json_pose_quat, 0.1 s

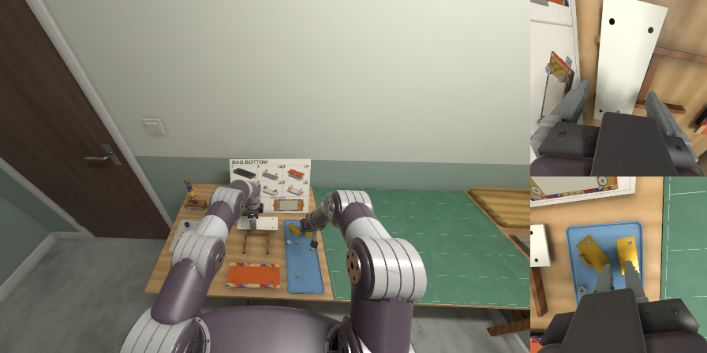R 533 -182 60, 34 5 -94, 12 -99 -1, 22. L 583 76 54, -1 0 -100, -100 1 1, 94. Base. Camera 26 2 887, 72 2 -69, 3 -100 0
{"right": {"position": [0.533, -0.182, 0.060], "rotation": [0.015, -0.982, -0.061, -0.176], "gripper": 0.022}, "left": {"position": [0.583, 0.076, 0.054], "rotation": [0.003, 0.705, -0.709, -0.003], "gripper": 0.094}, "base": [0.000, 0.000, 0.000]}

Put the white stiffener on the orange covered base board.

{"right": {"position": [0.533, -0.182, 0.059]}, "left": {"position": [0.583, 0.077, 0.037], "rotation": [0.003, 0.705, -0.709, -0.002]}}
